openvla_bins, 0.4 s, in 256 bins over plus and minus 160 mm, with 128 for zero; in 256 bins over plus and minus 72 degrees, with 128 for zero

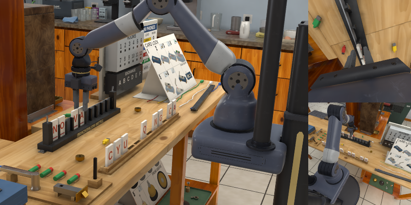R -270 16 1689, -5 96 28, 92 15 -35, 26. Base. Camera 1389, 5 -96 -28

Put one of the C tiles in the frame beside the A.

141 111 94 128 128 128 60 128 128 128
